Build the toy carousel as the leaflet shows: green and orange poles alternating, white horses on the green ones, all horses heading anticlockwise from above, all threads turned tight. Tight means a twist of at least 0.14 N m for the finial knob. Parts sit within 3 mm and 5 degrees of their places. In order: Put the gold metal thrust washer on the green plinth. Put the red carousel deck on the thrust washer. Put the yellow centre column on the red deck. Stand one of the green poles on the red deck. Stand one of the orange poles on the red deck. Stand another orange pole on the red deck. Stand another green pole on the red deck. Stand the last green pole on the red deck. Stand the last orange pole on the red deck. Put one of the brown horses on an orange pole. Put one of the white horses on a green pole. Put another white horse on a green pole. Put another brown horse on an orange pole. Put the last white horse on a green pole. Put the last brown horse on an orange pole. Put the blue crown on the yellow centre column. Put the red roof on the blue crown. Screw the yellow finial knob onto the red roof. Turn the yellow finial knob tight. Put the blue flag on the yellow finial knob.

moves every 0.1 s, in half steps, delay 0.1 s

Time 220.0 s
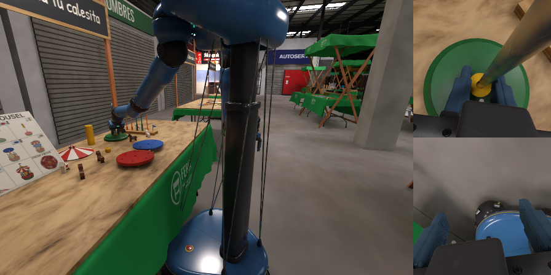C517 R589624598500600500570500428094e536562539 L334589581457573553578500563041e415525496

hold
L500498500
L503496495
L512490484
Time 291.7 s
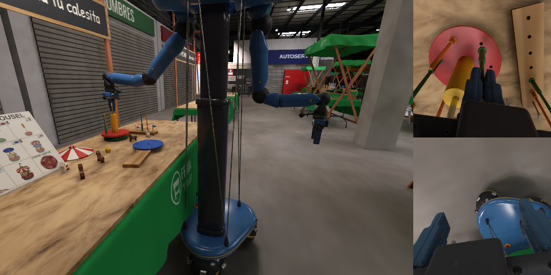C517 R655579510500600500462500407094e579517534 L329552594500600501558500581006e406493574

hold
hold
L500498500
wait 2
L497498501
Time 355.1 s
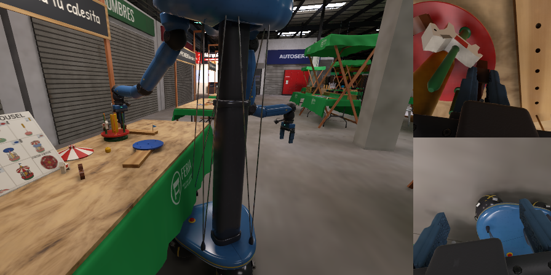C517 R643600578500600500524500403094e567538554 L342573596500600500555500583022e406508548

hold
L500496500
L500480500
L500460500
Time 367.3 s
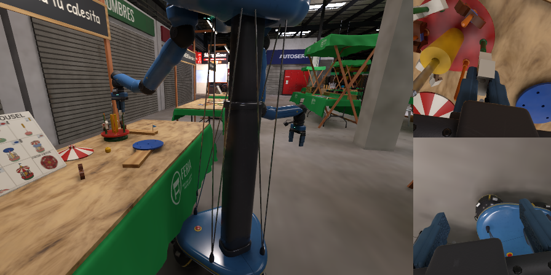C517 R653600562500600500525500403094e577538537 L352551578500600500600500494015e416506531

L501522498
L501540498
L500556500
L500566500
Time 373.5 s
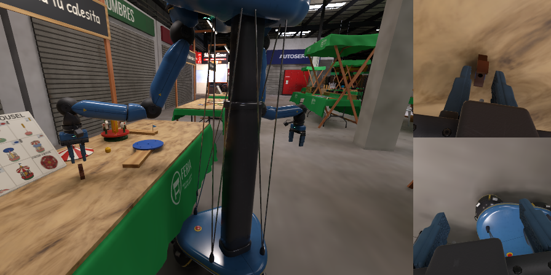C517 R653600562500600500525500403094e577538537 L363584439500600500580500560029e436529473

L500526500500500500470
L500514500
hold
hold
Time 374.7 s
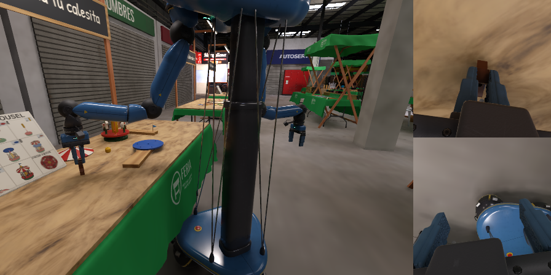C517 R653600562500600500525500403094e577538537 L362583444500600500582500558015e436529476

L471488602500532500500
L467492609500536500500
L465494608503538499500
L467496606503540499500
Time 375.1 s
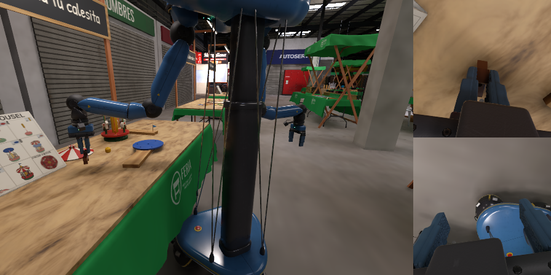C517 R653600562500600500525500403094e577538537 L355580467500600500593500536015e432529483

L465498608502542501500
L465496608500544500500
L465494608500544500500
L467492609502544501500
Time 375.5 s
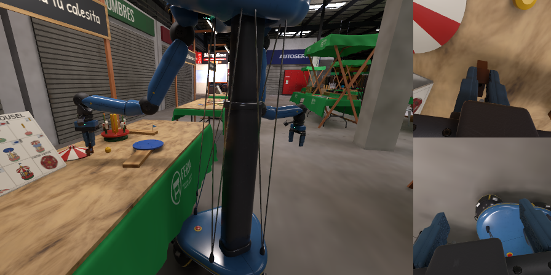C517 R653600562500600500525500403094e577538537 L347580490501600500600499504015e426525491

L469490610502546501500
L472486609502546501500
L477482608502546501500
L482476608500546500500
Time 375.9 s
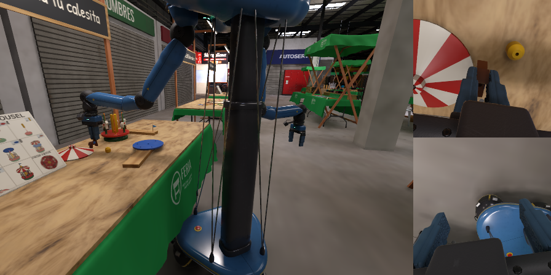C517 R653600562500600500525500403094e577538537 L340577514500600500595500469015e418519501

L487468607500546500500
L497454601502546501500
L509444597502544501500
L522432588500542500500
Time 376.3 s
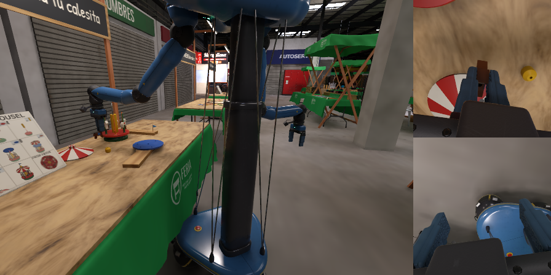C517 R653600562500600500525500403094e577538537 L338569538500600500578500438015e414513512

L529424576500542500500
L536420568500540500500
L538422565501534498500
L528438559501526498500
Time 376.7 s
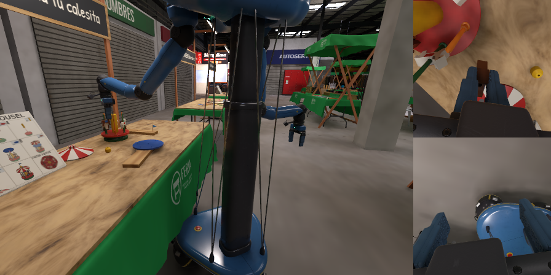C517 R653600562500600500525500403094e577538537 L344555553499600500558500419015e415512518

L516458551500520500500
L505478543
L497494533501502498500
L496500519
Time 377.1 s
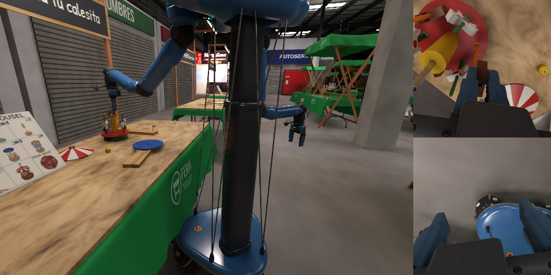C517 R653600562500600500525500403094e577538537 L348545565500600500545500411015e413506526

L497500505500500500500
hold
hold
L502504497500502500500
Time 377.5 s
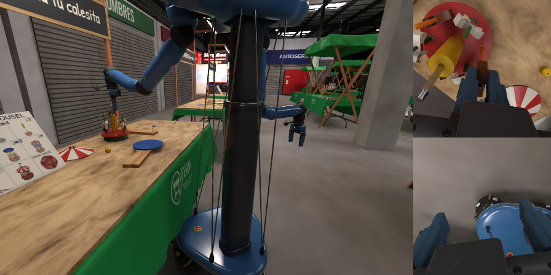C517 R653600562500600500525500403094e577538537 L347545567500600500545500411015e413506526

L503512495
L502518497
L500522500
L500536500
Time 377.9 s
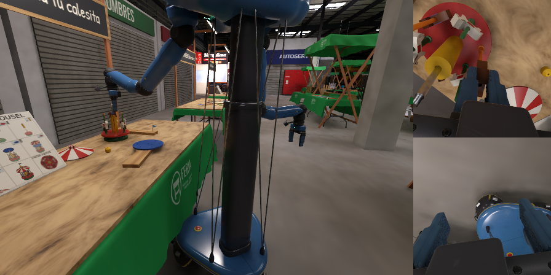C517 R653600562500600500525500403094e577538537 L347548566500600500544500410015e414507526

L500552500
L500564500500500500500
L500570500
L500568500
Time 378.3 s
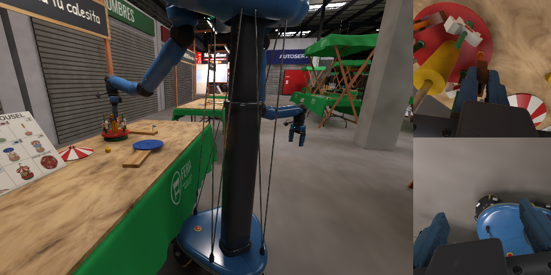C517 R653600562500600500525500403094e577538537 L347560567501600500544499410015e415509525

L500562500
L501546498
L501530498
L500514500
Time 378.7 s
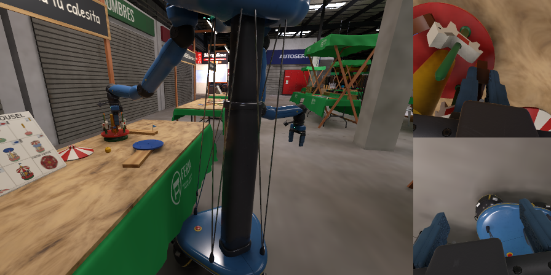C517 R653600562500600500525500403094e577538537 L348572566501600500544500410015e415509525

hold
hold
hold
L501500498500500500510
L501500498500500500509
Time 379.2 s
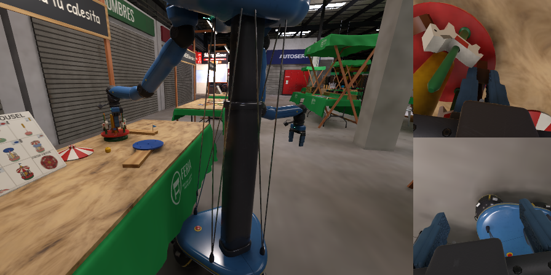C517 R653600562500600500525500403094e577538537 L347573567500600500544500410015e415509525

hold
L500498500
L500496500
L499484502
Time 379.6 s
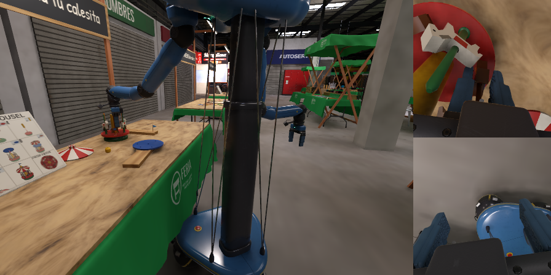C517 R653600562500600500525500403094e577538537 L348573566501600500544500410024e415509525

L500470500
L500450500
L500436500
L500430500
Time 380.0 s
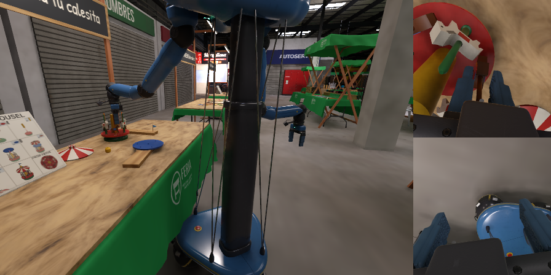C517 R653600562500600500525500403094e577538537 L347565566500600500544500410024e415509525

L500436500
L500452500
L500468500
L497482501
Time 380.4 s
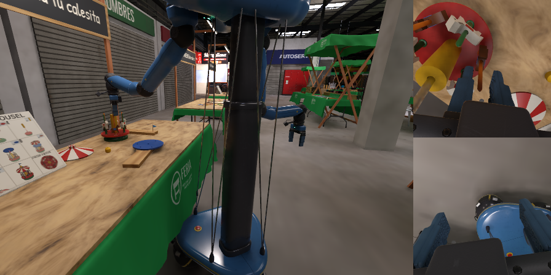C517 R653600562500600500525500403094e577538537 L348553566500600500544500410024e414508525

hold
hold
hold
R500494500 L501494498
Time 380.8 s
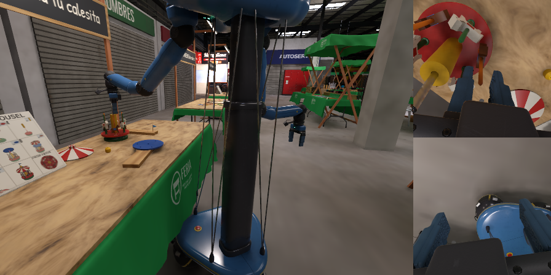C517 R653600562500600500525500403094e577538537 L347551567500600500544500410024e414507526

R500482500e500482500 L501482498e500480500
R500466500e500464500 L500466500e499462502
R501458498e500456500 L500456500e499454502
R501458498e500458500 L503458499e500458500
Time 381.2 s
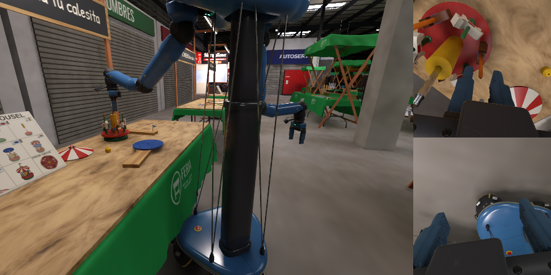C517 R653594562500600500525500403094e577532537 L347544567501600500544500410024e414501526

R500466500e500464500 L500466500e500462500
R500482500e500480500 L500482500e499478502
hold
hold
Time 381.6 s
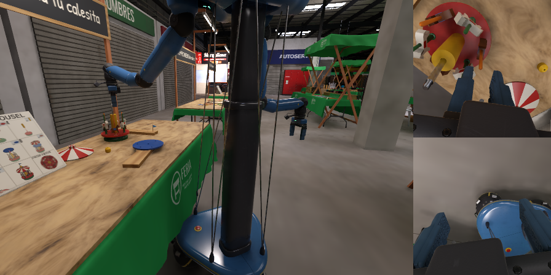C517 R653589562500600500525500403094e577526537 L347540566501600500544500410024e414496526

hold
hold
L518506501503496502500
L539514505509490505540
L558524509521476512540
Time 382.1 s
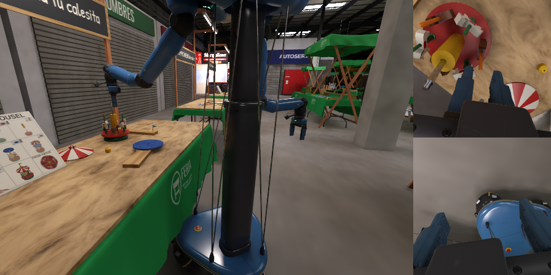C517 R653589562500600500525500403094e577527537 L350541567499600502546502411024e418501524

L570528512532462521540
L581532505537454527540
L585534495539450533540
L586536484534450537540
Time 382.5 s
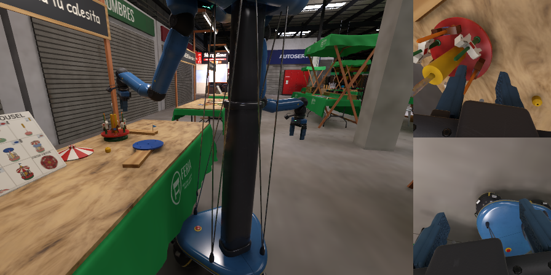C517 R653589562500600500525500403094e577527537 L366547569478595522567531432055e445520510

R500500500 L585536474530450539532
L588536467526452539500
L587534461520456540500
L585534460516458540500
